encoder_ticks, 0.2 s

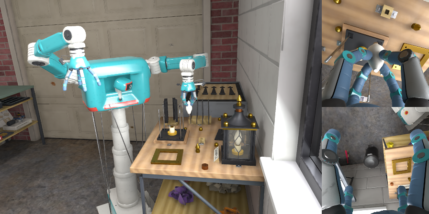R joints 111 57 -83 70 -66 104 128, 516 -266 422, 0 0 -100, 0 100 0, 126, tips 0 -73 123, 72 0 123, 0 72 123, -72 0 123. L joints 76 69 -64 106 -85 93 79, 450 299 226, 0 1 -100, 90 44 1, 20, tips 0 17 122, 16 0 123, 0 -16 123, -17 0 122. Torso joints 526. Base. Camera 1648 -391 645, -88 38 -30, 41 91 -6
3313,2697,1104,2845,1294,3234,3506,126,0,-73,123,72,0,123,0,72,123,-72,0,123,2911,2833,1314,3250,1082,3101,2944,20,0,17,122,16,0,123,0,-16,123,-17,0,122,526,0,0,2048

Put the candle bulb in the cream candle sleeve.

3316,2696,1104,2841,1294,3238,3505,126,0,-73,123,72,0,123,0,72,123,-72,0,123,2940,2839,1294,3332,1105,3090,3117,5,0,2,114,-7,0,108,0,7,109,5,0,110,524,0,0,2048
